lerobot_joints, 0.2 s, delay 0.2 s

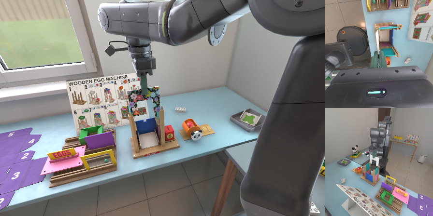R joints -30 20 67 0 92 -60, 496 174 1073, 0 0 -100, 100 -1 0, 3. Torso joints 330. Base. Camera 21 242 1303, 81 -22 -54, -29 -96 -3
{"j1.pos": -29.8, "j2.pos": 20.2, "j3.pos": 67.4, "j4.pos": -0.2, "j5.pos": 92.3, "j6.pos": -59.9, "grip.pos": 3, "t1.pos": 330.2, "forward.pos": 0.0, "left.pos": 0.0, "turn_left.pos": 0.0}

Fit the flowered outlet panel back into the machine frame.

{"j1.pos": -29.6, "j2.pos": 21.5, "j3.pos": 75.4, "j4.pos": -0.1, "j5.pos": 83.1, "j6.pos": -60.0, "grip.pos": 0, "t1.pos": 330.2, "forward.pos": -0.2, "left.pos": 0.2, "turn_left.pos": 0.0}
